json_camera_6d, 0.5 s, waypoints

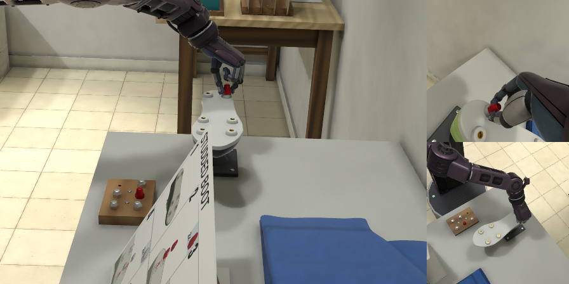R 29 -111 1482, -4 90 43, 100 3 2, 3, tips 9 28 105, 17 49 106, 6 37 59, -8 35 53, -18 34 47. Base. Camera 1499, 4 -90 -43
{"arm": {"position": [0.029, -0.111, 1.482], "rotation": [-0.004, -0.428, 0.904, 0.999, 0.034, 0.020], "gripper": 0.003, "thumb": [0.009, 0.028, 0.105], "index": [0.017, 0.049, 0.106], "middle": [0.006, 0.037, 0.059], "ring": [-0.008, 0.035, 0.053], "little": [-0.018, 0.034, 0.047]}, "base": [0.000, 0.000, 0.000]}

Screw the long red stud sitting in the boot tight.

{"arm": {"position": [0.029, -0.111, 1.482], "rotation": [-0.003, -0.428, 0.904, 0.999, 0.034, 0.020], "gripper": 0.010, "thumb": [0.014, 0.023, 0.104], "index": [0.012, 0.055, 0.106], "middle": [0.006, 0.037, 0.059], "ring": [-0.008, 0.035, 0.052], "little": [-0.018, 0.034, 0.047]}, "base": [0.000, 0.000, 0.000]}
